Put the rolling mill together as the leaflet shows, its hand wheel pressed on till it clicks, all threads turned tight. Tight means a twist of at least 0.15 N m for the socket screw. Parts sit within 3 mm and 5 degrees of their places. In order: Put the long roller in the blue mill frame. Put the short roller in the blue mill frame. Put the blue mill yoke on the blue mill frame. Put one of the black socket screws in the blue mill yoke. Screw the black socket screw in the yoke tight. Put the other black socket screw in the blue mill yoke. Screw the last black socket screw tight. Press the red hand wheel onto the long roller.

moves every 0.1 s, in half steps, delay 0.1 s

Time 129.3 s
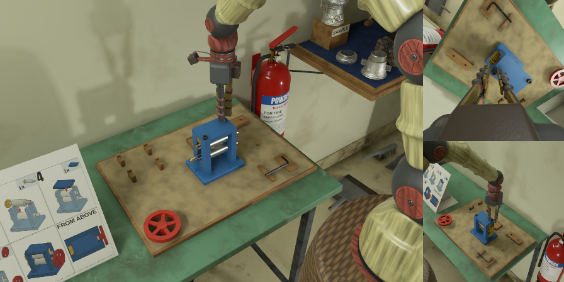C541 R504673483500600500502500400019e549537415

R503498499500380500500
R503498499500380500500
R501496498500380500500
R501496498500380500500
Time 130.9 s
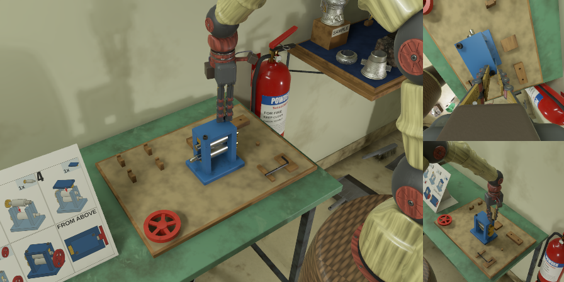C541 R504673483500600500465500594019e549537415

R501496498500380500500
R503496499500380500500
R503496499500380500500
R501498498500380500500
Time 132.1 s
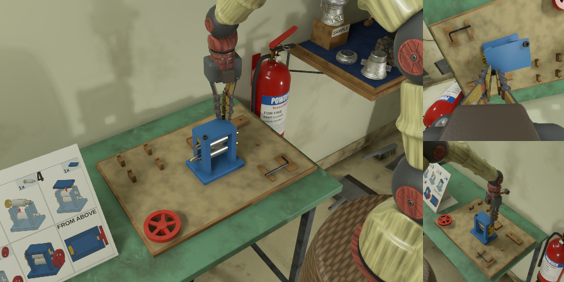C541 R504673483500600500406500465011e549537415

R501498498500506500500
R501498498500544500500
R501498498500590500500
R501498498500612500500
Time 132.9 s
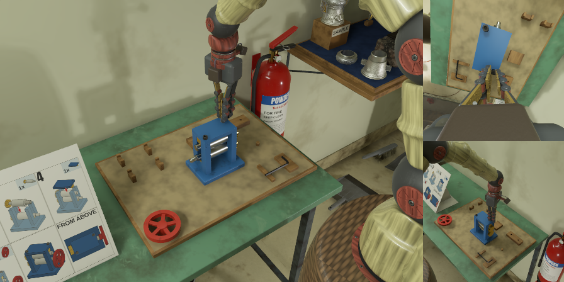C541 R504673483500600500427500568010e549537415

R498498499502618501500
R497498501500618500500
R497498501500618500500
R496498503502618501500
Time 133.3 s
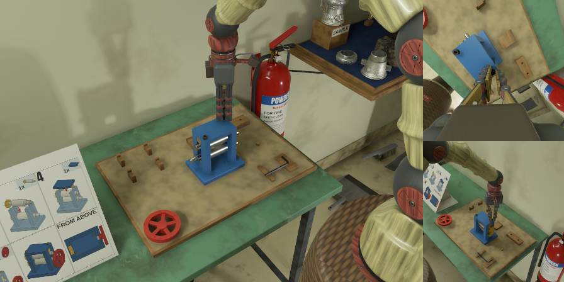C541 R504673482501600499506501600010e549537415

R496498503502618501500
R496498503504618502500
R498498504504620502500
R497498505504620502500
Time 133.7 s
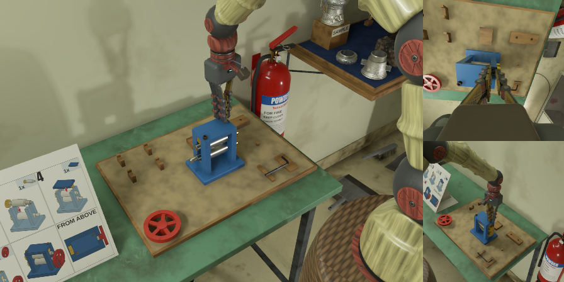C541 R504673482501600499587499550010e549537415

R499496506502614501500
R499496506504592502500
R499496506504568502500
R502496505504554502500
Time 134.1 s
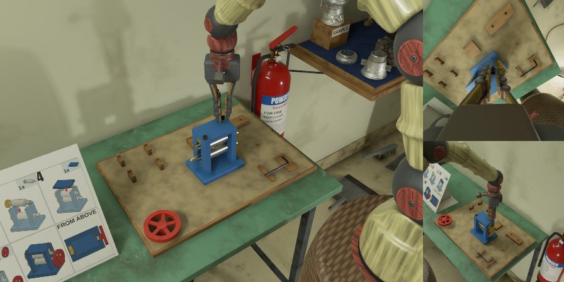C541 R504673482501600499599499488010e549537415

R502496505504552502500
R502496505502552501500
R502496505502550501500
R502496505502550501500
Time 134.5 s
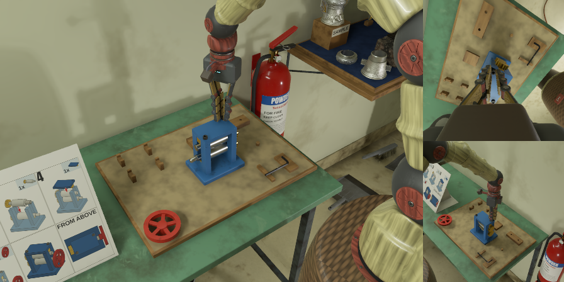C541 R503673482500600499587499451010e549537415

R502496505502552501500
R503496506502552501500
R504496505503550499500
R504496505503540499500
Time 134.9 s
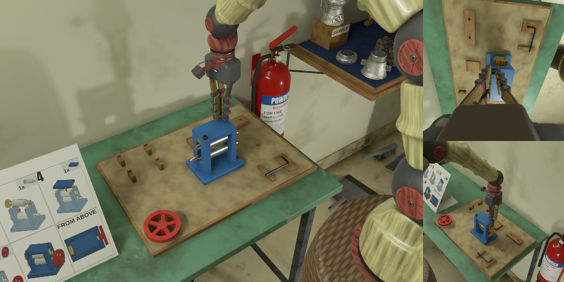C541 R503673482500600499563499422010e549537415

R503498499499484502500
hold
hold
hold
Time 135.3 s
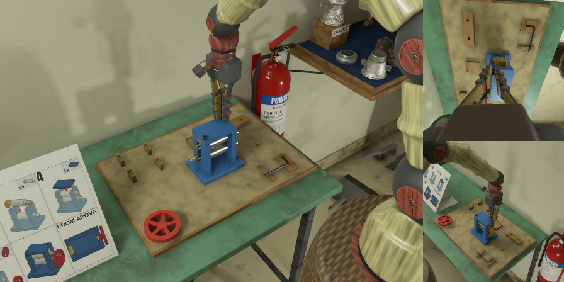C541 R504673482500600498564499423009e549537415

hold
R501496498500500500500
hold
hold
hold
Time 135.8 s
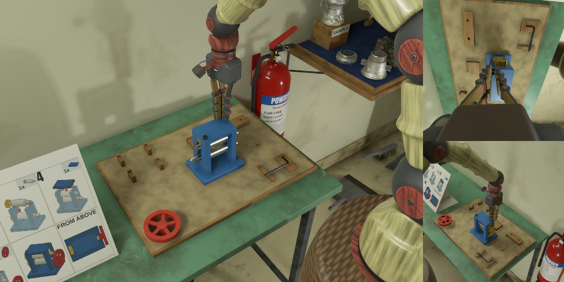C541 R504673482500600498564499423008e549537415

R501496498500500500500
hold
hold
hold
R501496498500500500515
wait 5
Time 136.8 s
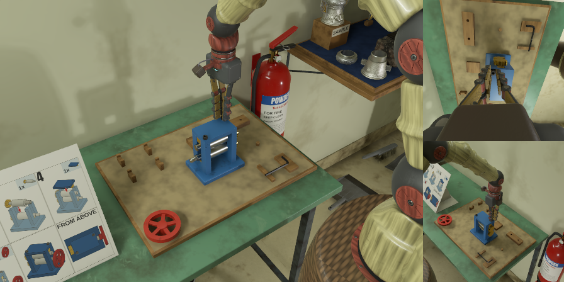C541 R504673482500600498564499423015e550537415

hold
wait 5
R505496496502498501500
hold
hold
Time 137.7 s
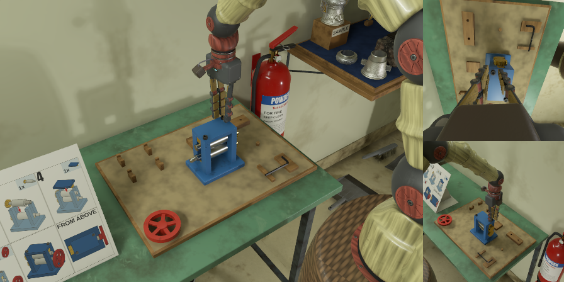C541 R504673482500600498565499424024e550537415

hold
hold
R499476497500498500540
R495454493501490498540
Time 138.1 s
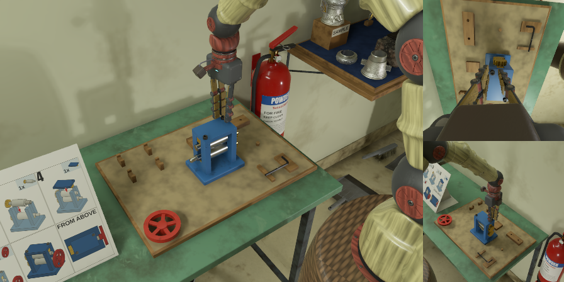C541 R504673482499600499565499424024e550536415

R485442473505466496540
R475448450508440493540
R467464436512424491540
R464482432514418492540
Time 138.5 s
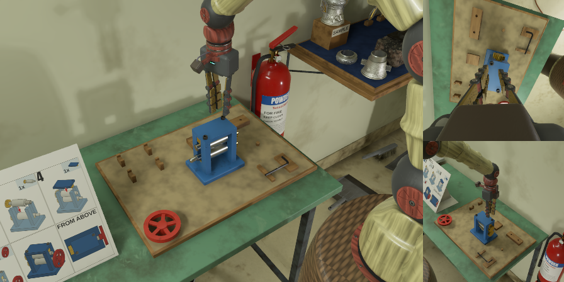C541 R501663477502600502581500442027e551531407

R464496432515416494540
R466502433514416499540
R466506433513416501540
R466512433514414503540
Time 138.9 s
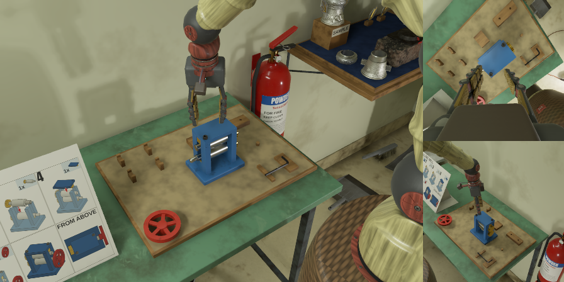C541 R493662462501599516600499501061e550526394

R463516434513414505540
R465518435511418508535
R468518442510426510500
R473518449508436511500
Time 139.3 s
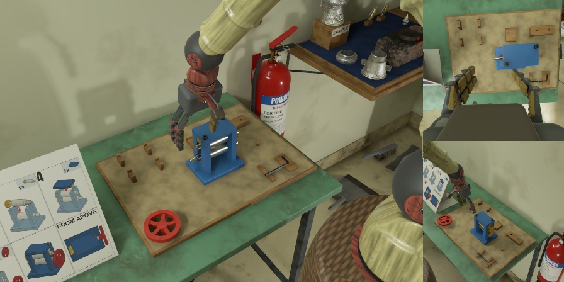C541 R484665447486597522580498560096e552524386

R478518454504442509500
R479518459504446509500
R478518461501450510500
R480516462501452510500
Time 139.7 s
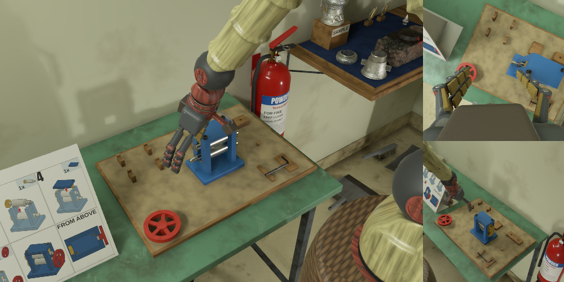C541 R479670437471594517545498589113e553524384

R479520459500448512500
R478526454498444512500
R474530452498440512500
R469542444497432514500
